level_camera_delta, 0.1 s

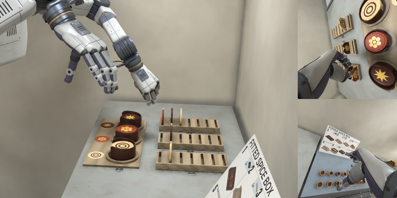R -123 294 937, 0 100 0, 90 0 -44, 96, tips 15 -12 123, 21 106 124, 4 106 125, -13 107 122, -28 104 102. L 9 564 1588, 20 82 53, -58 -34 74, 16, tips 15 -31 124, 24 -62 125, 6 -62 125, -10 -40 66, -22 -39 60. Base. Camera 1511, 1 33 94, 100 -2 0

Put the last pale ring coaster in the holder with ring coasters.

R500500500 L548502526475457495499t500500500i500500500m500499500r500500500l500500500
